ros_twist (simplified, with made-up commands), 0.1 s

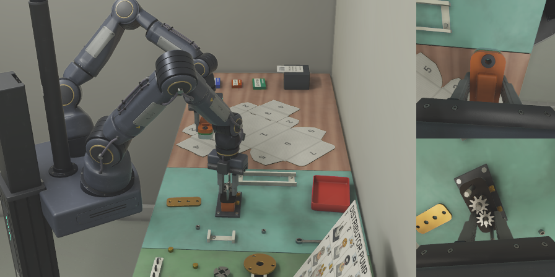R 380 -312 924, 0 0 -100, 61 -79 0, 31. L 462 -36 998, 0 0 -100, -82 57 0, 48. Base. Camera -436 -1711 1911, 42 79 -45, 87 -49 -3

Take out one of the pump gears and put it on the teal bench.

right_twist: {linear: {x: 0.003, y: -0.006, z: 0.094}, angular: {x: 0.00, y: 0.00, z: 0.00}}
right_gripper: {position: 0.000}
left_twist: {linear: {x: 0.000, y: 0.000, z: 0.000}, angular: {x: 0.00, y: 0.00, z: 0.00}}
left_gripper: {position: 0.038}
cmd_vel: {linear: {x: 0.000, y: 0.000}, angular: {z: 0.00}}
